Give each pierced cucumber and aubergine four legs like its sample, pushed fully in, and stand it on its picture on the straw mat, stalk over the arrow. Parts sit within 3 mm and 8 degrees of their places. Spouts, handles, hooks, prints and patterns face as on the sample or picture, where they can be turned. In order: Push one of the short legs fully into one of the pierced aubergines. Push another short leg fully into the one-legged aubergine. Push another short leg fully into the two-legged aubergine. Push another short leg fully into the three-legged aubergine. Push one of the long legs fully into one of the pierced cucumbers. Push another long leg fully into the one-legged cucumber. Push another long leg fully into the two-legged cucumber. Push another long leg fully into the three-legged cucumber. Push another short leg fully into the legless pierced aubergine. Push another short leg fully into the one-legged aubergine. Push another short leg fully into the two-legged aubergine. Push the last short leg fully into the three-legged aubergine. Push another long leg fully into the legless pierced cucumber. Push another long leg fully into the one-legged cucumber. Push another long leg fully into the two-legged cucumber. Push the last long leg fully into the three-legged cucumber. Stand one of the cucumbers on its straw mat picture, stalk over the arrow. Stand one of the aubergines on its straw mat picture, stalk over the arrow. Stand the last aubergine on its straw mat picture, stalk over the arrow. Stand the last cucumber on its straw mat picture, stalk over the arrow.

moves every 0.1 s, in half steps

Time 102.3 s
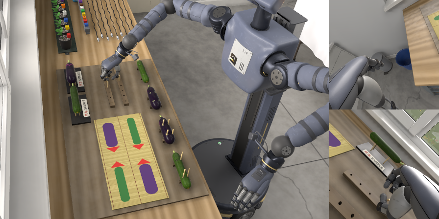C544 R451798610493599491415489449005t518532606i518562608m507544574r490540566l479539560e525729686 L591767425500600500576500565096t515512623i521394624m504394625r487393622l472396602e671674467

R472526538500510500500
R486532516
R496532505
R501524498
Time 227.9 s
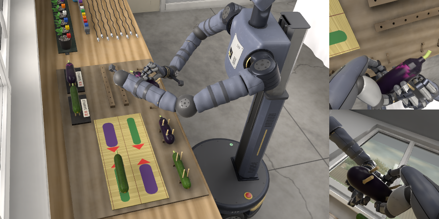C544 R497780594426515434495402483039t515519624i524573625m507573625r490543556l478541551e571771694 L501782586572518567518402508043t515485624i524428626m506427625r490460565l479461559e542749516

Lm500508498r500500497l501500497
Rt501515498i499493499m499493499 Lt501482497i499511498m500509498r500500497l501500497
R502498501t500505500i500498500m500498500 Lr500500497
Rt500499500i500501500m500501500 Lr500500497l500500498
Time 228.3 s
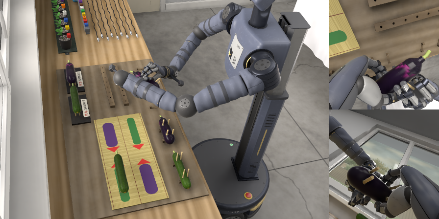C544 R497780594426515434495402483040t515518624i524573625m506573625r490543556l478541551e571771694 L501782586572518567518402508041t515484624i524428626m507428625r490460561l480461555e542749516

Rt500498500i500502500m500502500 Lr500500497l500500498
R504500502t500497500i500503500m500504500
R511498509t500497500i500504500m500504500 Lr500499498l500499498
R520496518t500489500i500512500m500512500r500498504l500499504
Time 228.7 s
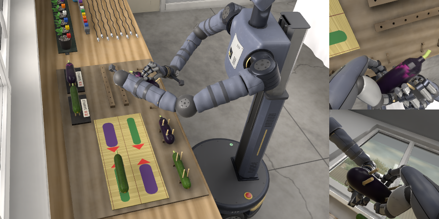C544 R497780594426515434495402483046t515515624i524576625m507576625r490543556l478541551e572771695 L501782586572518567518402508042t515484624i524428626m507428625r491460559l479461553e542749516

R534494531t500484500i500517500m500517500r500499503l500499503
R545492540t500487500i500514500r500498507l501498506 Lm499509497r499499499l500499499
R550490545501500498500i500508500r500499504l501500503 L502498496499500502500
R545488542502502495500r500500504l500500503 L501498487498502505500
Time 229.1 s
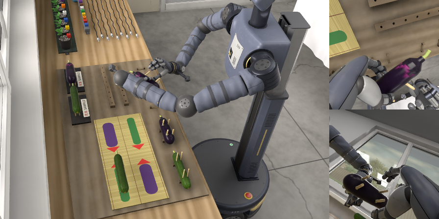C544 R507778603426516434495402483078t515500624i524593625m507593625r490541562l478540556e578765703 L501782586572519567518402508042t515484624i524428626m506428625r490458557l479459552e542749515

R530486536505506489500r500500502l500500502 L502500466492502512500r500499499l500499499
R514488528506508481500r500500502 L502498446487504518500e508484442
R499488522509510475500r500500502 L504498427484506526500e510472424
R494488517511512472500r500500502l501500501 L504498418482508529500e518474421
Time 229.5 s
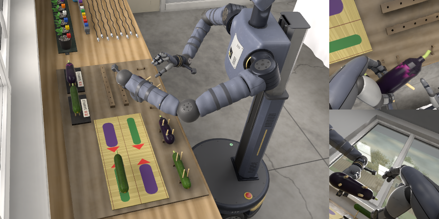C544 R510776610425529440480404479080t515499624i524594626m507594625r490541565l478540558e583757711 L502782575570534563531406515042t515484624i524428626m506428625r490458556l478458551e544746504

R493488516511512472500r500499501 L507500416480508530500
R492488518511512472500r500499501 L507498417480506530500
R490486517513514471500 L507498416480506530500
R490486517513514471500 L506498415480508530500
